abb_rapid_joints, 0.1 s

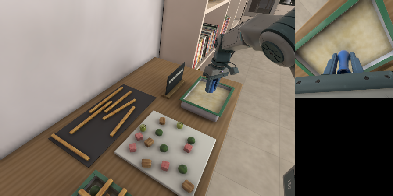R joints 7 51 -52 87 44 63 -34, 507 -361 79, 0 0 -100, 57 82 0, 31. Torso joints 545. Base. Camera 458 387 537, 37 -70 -62, -87 -49 4
MoveAbsJ [7.0,51.4,-52.2,87.1,43.7,63.5,-33.9], vmax, fine, tool0;
g_MoveTo 31.1;
Set_torso [545.3];
Set_base [0.0,0.0,0.0];

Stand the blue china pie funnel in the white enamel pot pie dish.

MoveAbsJ [6.8,51.3,-52.2,87.4,43.8,63.1,-34.0], vmax, fine, tool0;
g_MoveTo 29.2;
